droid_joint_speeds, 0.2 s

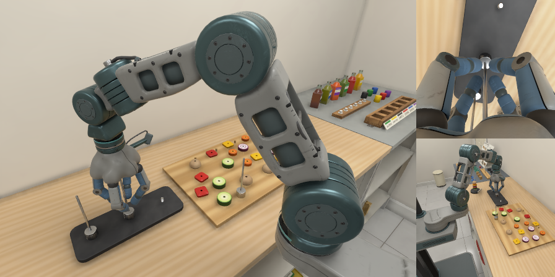R joints -8 -23 27 93 0 61 -116, 579 242 79, 0 0 -100, -85 53 0, 22, tips 0 -21 157, 20 0 157, 0 20 157, -20 0 157. Torso joints 581. Base. Camera 115 343 516, 67 -53 -52, -62 -78 -1

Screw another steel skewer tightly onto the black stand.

[0.24, -0.34, 0.06, -0.09, 0.02, 0.03, -2.02, 0.86, 0.000, 0.000, 0.000, 0.000, 0.000, 0.000, 0.000, 0.000, 0.000, 0.000, 0.000, 0.000, 0.000, 0.000, 0.000, 0.00]
